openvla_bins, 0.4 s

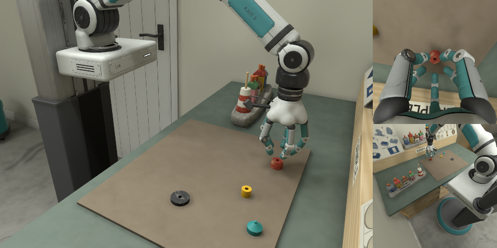R 257 67 776, -1 90 44, 95 -14 29, 42, tips 0 -29 147, 28 -9 146, 17 23 147, -17 24 147, -27 -9 147. Base. Camera 1292, 1 -90 -44

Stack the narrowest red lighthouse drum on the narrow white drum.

128 151 140 128 128 128 54 128 133 128 125 129 128 126 125 128 130 125 128 133 130 128 128 128 128
